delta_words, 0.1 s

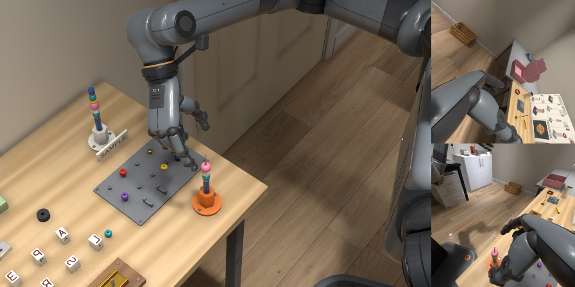R -36 924 756, 50 87 -5, -33 13 -94, 48, tips 17 4 121, 28 93 125, 6 44 75, -13 40 67. L 48 756 215, -85 27 46, 34 -39 86, 96, tips 17 13 122, 29 -106 123, 6 -107 125, -18 -107 121. Base. Camera 1099, 0 77 63, 100 0 0

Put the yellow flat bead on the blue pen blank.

R left 11 down 12 away 10 tipnear 1 ccw 5 tipleft 3 close 16t500512486i499489489m500500500r500500500 L right 0 B500500500
